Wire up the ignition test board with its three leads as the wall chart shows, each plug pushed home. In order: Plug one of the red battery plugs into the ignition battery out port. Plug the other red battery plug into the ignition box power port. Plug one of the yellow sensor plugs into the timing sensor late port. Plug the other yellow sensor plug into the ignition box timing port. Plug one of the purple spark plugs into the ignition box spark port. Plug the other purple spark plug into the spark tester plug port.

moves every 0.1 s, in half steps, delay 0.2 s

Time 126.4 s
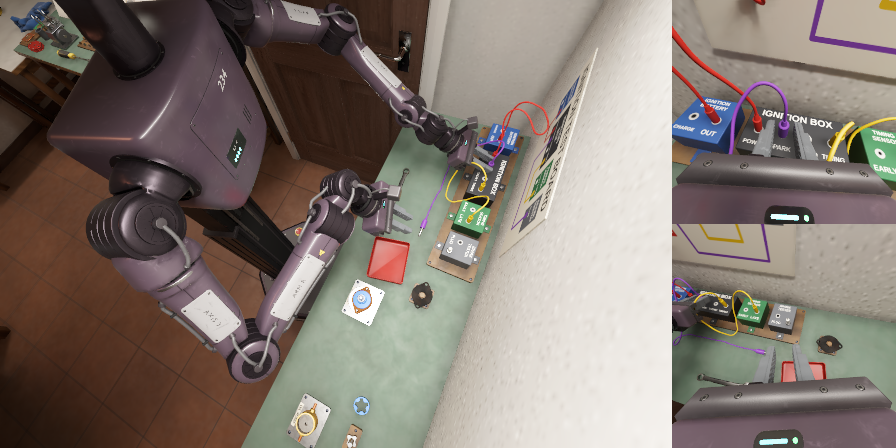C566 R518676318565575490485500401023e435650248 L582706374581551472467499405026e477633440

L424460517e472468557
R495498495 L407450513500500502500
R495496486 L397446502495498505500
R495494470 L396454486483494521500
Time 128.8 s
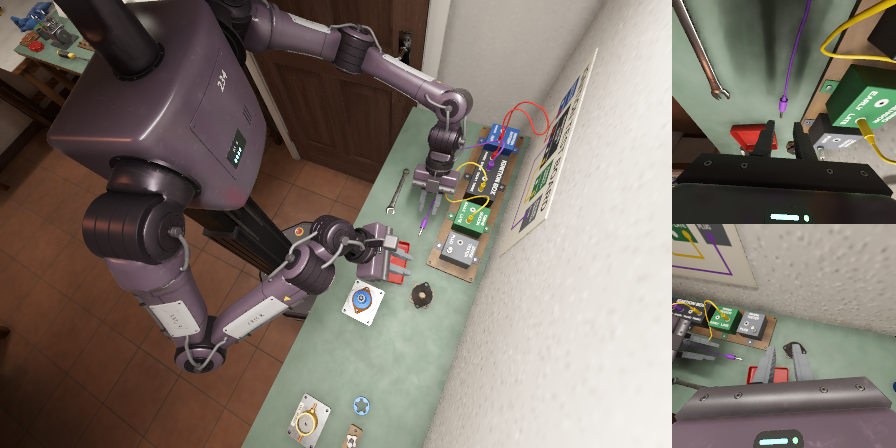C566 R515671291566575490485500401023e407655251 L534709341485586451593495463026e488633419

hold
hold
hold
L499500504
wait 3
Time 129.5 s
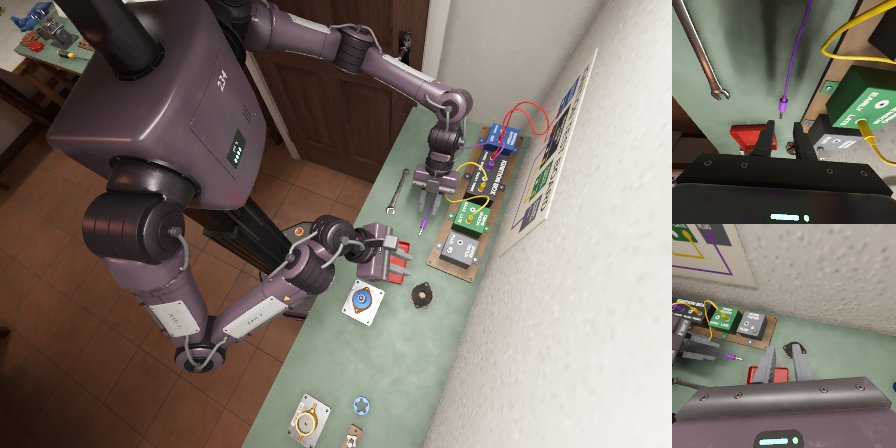C566 R515671291566575490485500401023e407655251 L534709341485586451593495463026e488633419

L497506497
L495514495500502500500
L493528488498506500500
L493538484498508500500
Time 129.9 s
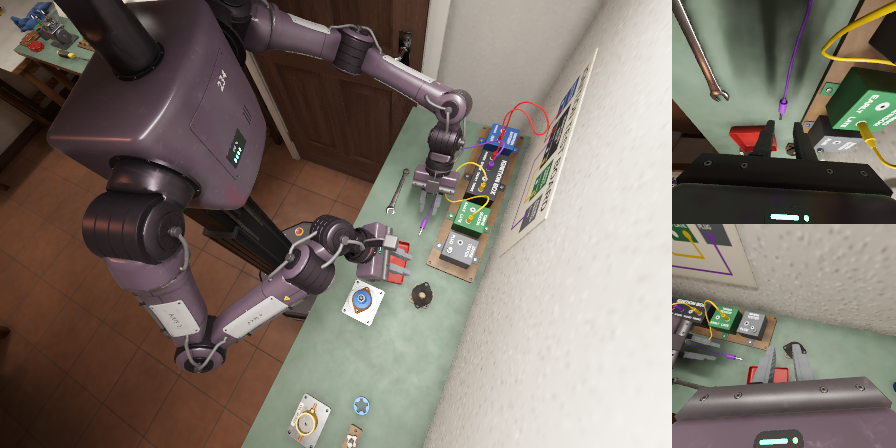C566 R515671292566575490485500401023e407655251 L534711341485586451592495462026e488634418

L493542486500506500500
L494536490
L493530496500502500500
L496524499
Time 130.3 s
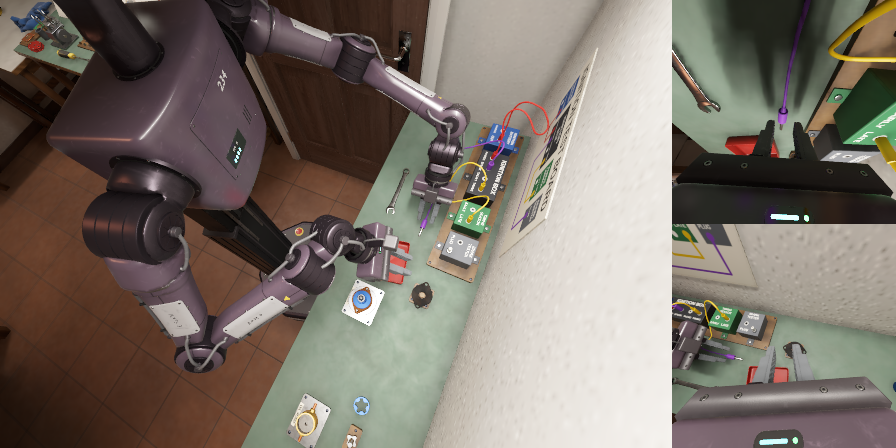C566 R515671291565575490485500401023e407655251 L533719337483586451591494458026e488635412

L498514500
L498508501
hold
L498500501
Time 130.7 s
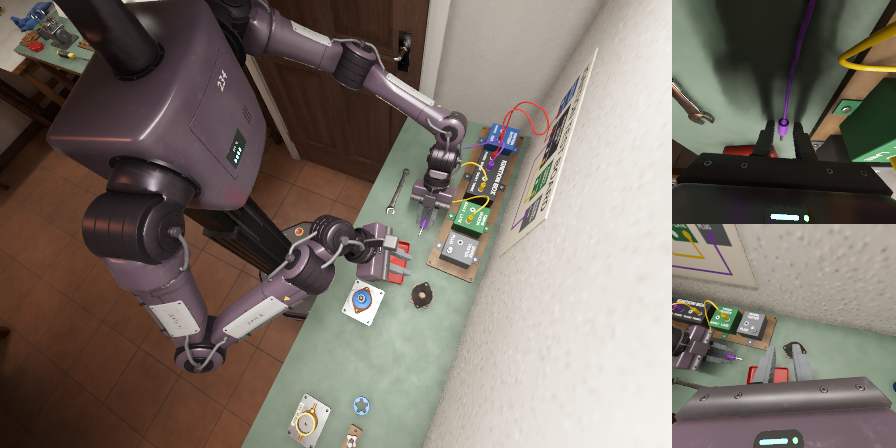C566 R515671292566575490485500401023e407655251 L533723337482586451590494458026e488636409

hold
hold
L496498499500500500474
hold
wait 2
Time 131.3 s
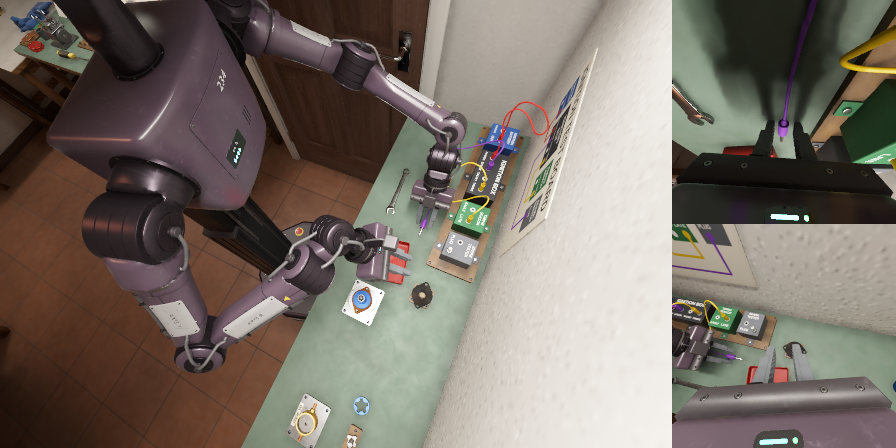C566 R515671291566575490485500401023e407655251 L533723337482585451591495458026e488636409

hold
hold
hold
hold
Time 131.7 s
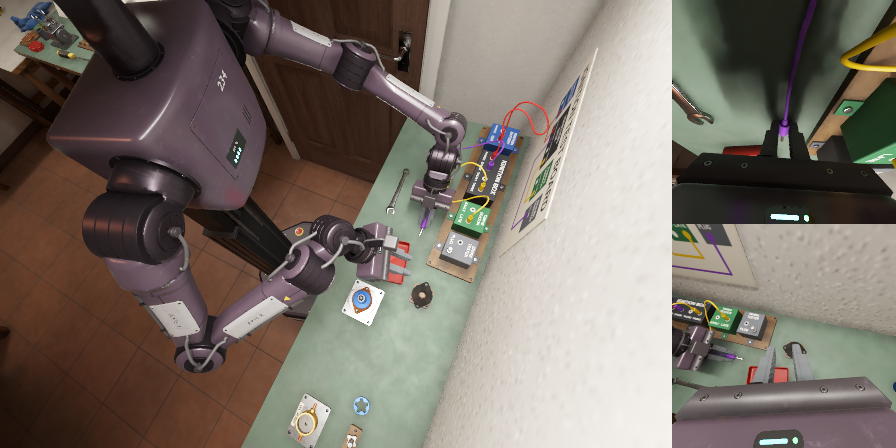C566 R515671291566575490485500401023e407655251 L533723337482585451591495458013e488636409

hold
hold
L498496501
hold
hold
L496498501
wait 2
L496484501
L495468503
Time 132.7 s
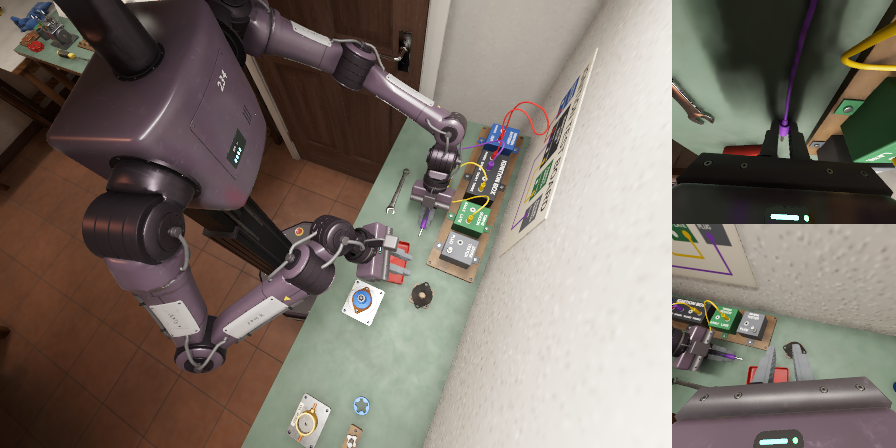C566 R515671291566575490485500401023e407655251 L533723337482586451591495458013e488636409

L492446506499502498500
L491430510497508493500
L495432513495526476500
L502442511493544461500
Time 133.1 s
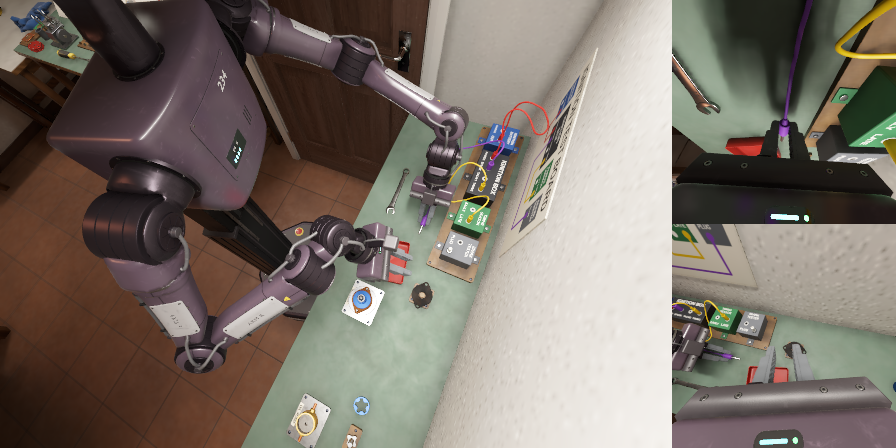C566 R515671291566575491485500401023e407655251 L532715337483586451590493457013e488635417

L502456509493554453500
L504466507493556451500
L504472509497554452500
L508472510499552451500
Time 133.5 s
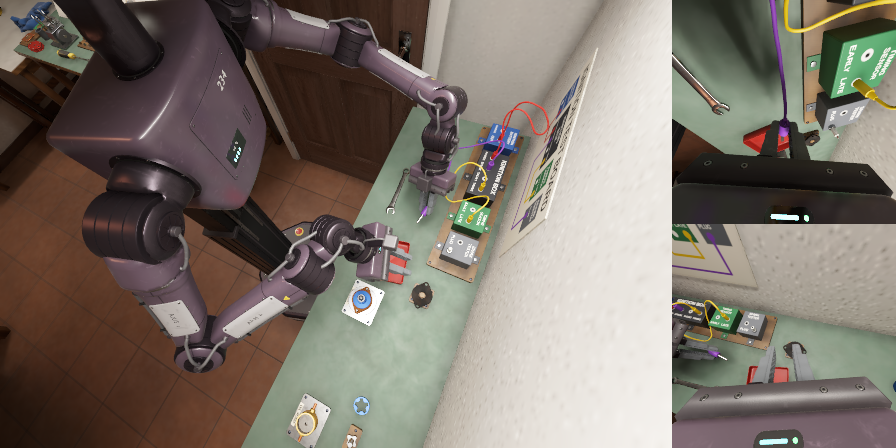C566 R515671292566575490485500401023e407655251 L533703340493587451564467431013e487631427

L508472510502552449500
L508472510504550448500
L510472511506550448500
L510472511510550447500
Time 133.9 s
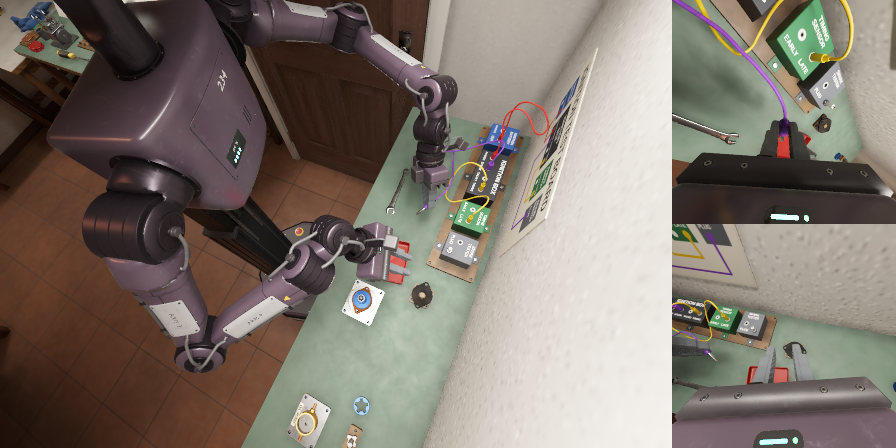C566 R515671292566575490485500401023e407655251 L535697342507587452516452414013e485627435

L511470513513546446500
L509470512515544446500
L510470511518540449500
L510468511519534453500
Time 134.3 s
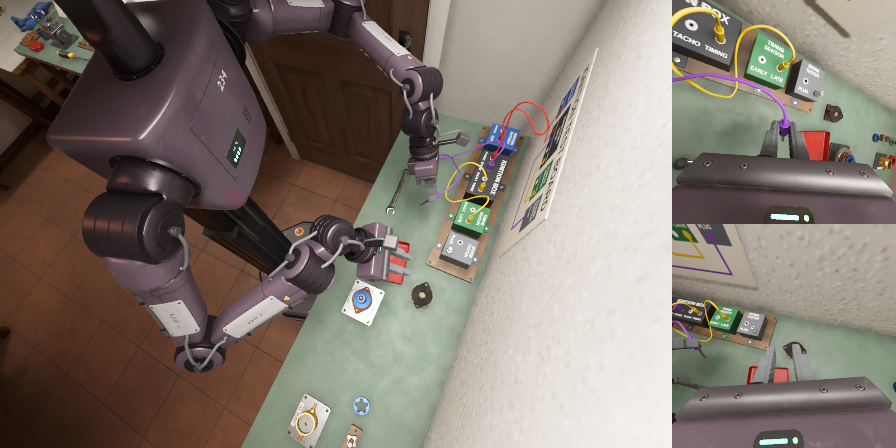C566 R515671292566575490485500401023e407655251 L537691344525585454465463414013e483622442

L506472508517528461500
L504478507516520469500
L503482505509512480500
L500488502505508489500
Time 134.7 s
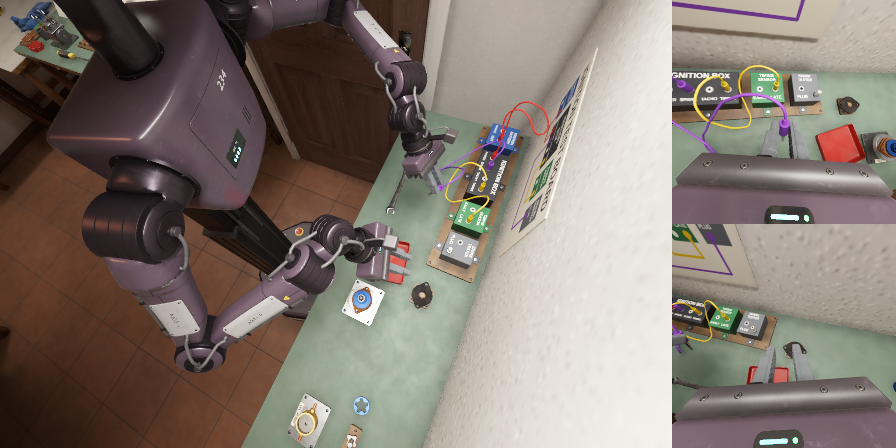C566 R515671292566575490485500401023e407655251 L540685346541580457437491423013e482618446

L498494501503504495500
hold
hold
hold
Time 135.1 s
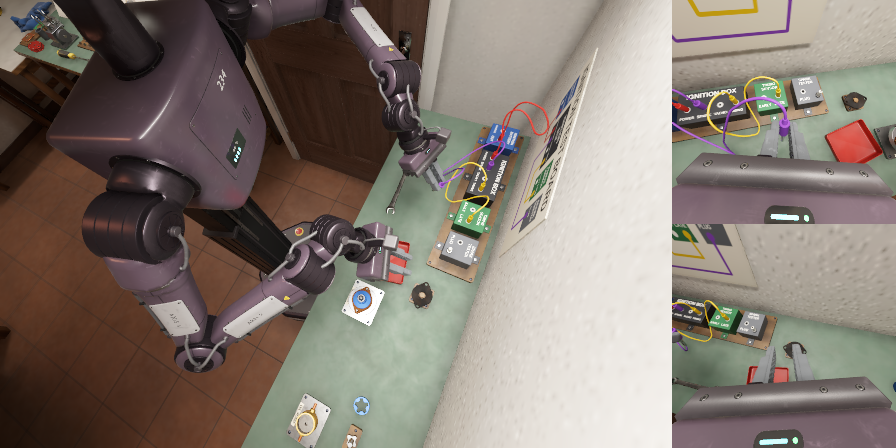C566 R515671292566575490485500401023e407655251 L540683347546579458433500426013e481618447

hold
L499500498
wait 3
L503502488497500495500
L511504472494498492500
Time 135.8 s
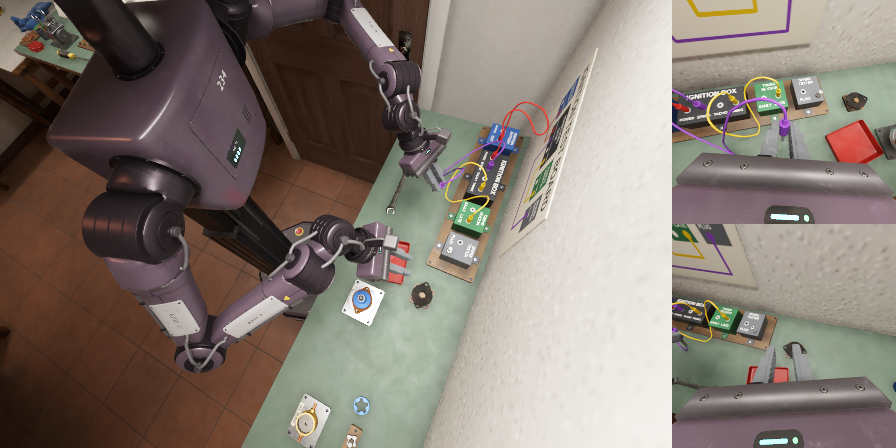C566 R515671292566575490485500401023e407655251 L540683347546579458433500426013e481618446

L519506445491494488500
L529508421486492480500
L535512405483492477500
L537514406481492475500
